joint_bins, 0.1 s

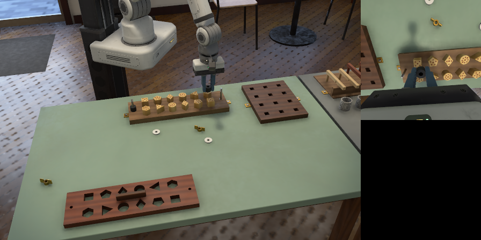R joints 26 33 119 -1 28 32, 471 -202 885, 0 -1 -100, -84 -55 1, 22. Torso joints 531. Base. Camera 863 -1296 1642, -34 71 -62, 92 40 -4

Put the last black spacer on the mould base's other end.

119 129 127 128 129 137 29 128 128 128 128
